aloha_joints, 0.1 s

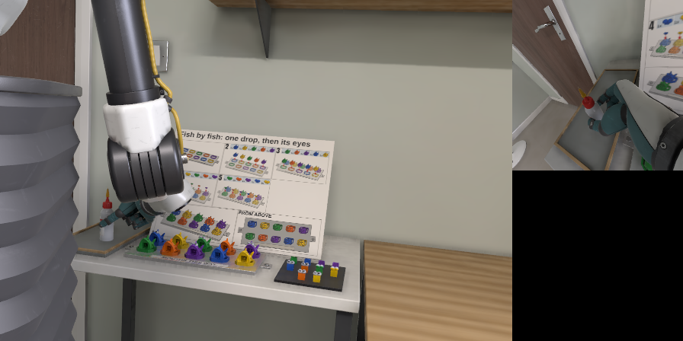R joints 0 12 87 62 -40 8, 480 -165 55, 21 80 -57, 97 -25 0, 15, tips 15 25 125, 15 66 126, 6 45 62, -10 43 56, -22 42 51. Torso joints 461. Base. Camera -623 -263 336, 97 -21 -13, -21 -98 6
[-0.004, 0.211, 1.515, 1.090, -0.695, 0.133, 0.16, 0.015, 0.025, 0.125, 0.015, 0.066, 0.126, 0.006, 0.045, 0.062, -0.010, 0.043, 0.056, -0.022, 0.042, 0.051, 0.461, 0.000, 0.000, 0.000]

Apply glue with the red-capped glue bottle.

[-0.004, 0.211, 1.515, 1.089, -0.695, 0.133, 0.21, 0.015, 0.021, 0.125, 0.015, 0.069, 0.126, 0.006, 0.045, 0.062, -0.010, 0.042, 0.056, -0.022, 0.042, 0.051, 0.461, 0.000, 0.000, 0.000]
